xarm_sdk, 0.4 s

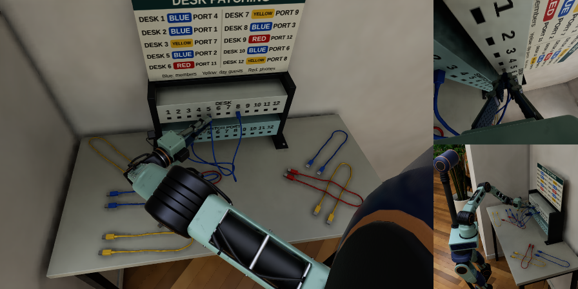R 611 286 200, 77 -64 0, 0 0 100, 11. Base. Camera -2 252 820, 64 -1 -77, 1 -100 2
arm.set_servo_cartesian([610.7, 285.6, 200.2, 89.9, 0.2, 50.0])
arm.set_gripper_position(66)
base.move(0.0, 0.0, 0.0)

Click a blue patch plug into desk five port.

arm.set_servo_cartesian([617.7, 285.8, 199.7, 89.9, 0.2, 50.1])
arm.set_gripper_position(0)
base.move(-0.1, -0.1, 0.0)
